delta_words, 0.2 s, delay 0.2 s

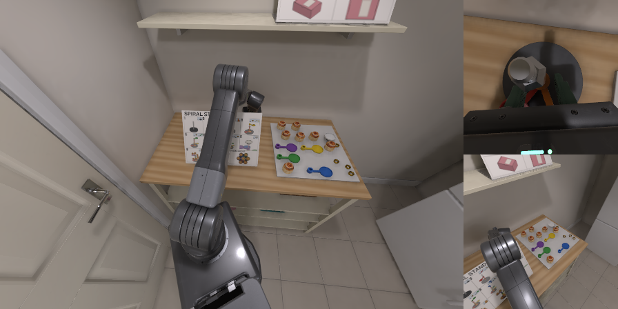R 115 647 867, -8 87 49, 99 0 15, 43. Base. Head -24 50. Camera 1578, 0 77 64, 100 0 0

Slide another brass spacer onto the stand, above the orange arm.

R right 34 up 78 near 45 tipaway 1 B500500500 E500500
